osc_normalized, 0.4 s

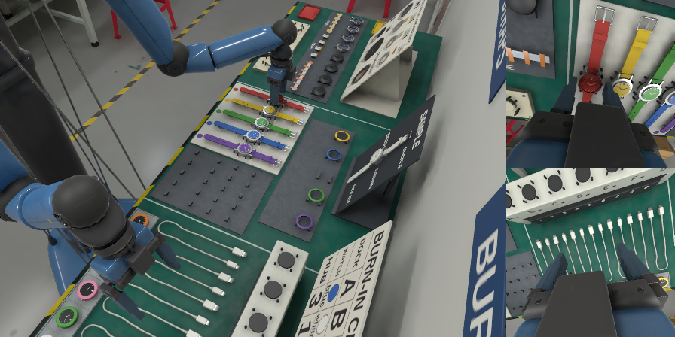R 528 -227 191, 38 -1 -92, -2 -100 0, 94. L 412 526 37, 0 0 -100, 7 -100 0, 49. Camera 796 -383 858, -29 56 -78, 88 48 2

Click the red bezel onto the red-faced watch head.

[-0.001, -0.001, 0.000, 0.000, 0.000, 0.000, -1.00, -0.003, -0.002, 0.003, 0.000, 0.000, 0.000, 0.25]
